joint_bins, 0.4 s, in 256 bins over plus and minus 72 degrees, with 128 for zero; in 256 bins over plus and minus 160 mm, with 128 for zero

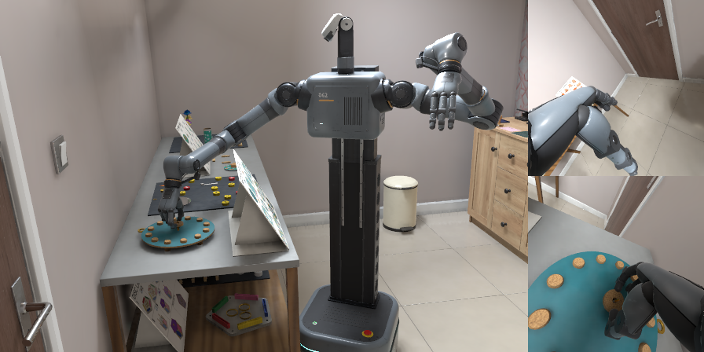R joints 7 56 -8 82 61 -57 -3, 541 -516 49, -15 4 -99, 99 5 -15, 19, tips 17 22 108, 26 69 109, 6 44 65, -13 42 58. L joints 13 75 24 127 77 -99 33, 476 375 451, 0 0 -100, -100 0 0, 96, tips 17 13 122, 29 -106 123, 6 -107 125, -18 -107 121. Torso joints 720. Base. Camera 1896 460 736, -87 -39 -30, -39 92 -5

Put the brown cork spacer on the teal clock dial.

129 126 127 125 127 130 127 9 128 128 128 128 128 128 128 128 128 128 128 128 128 128 128 128 128 128 128 255 128 128 128 128 128 128 128 128 128 128 128 128 128 128 128 128
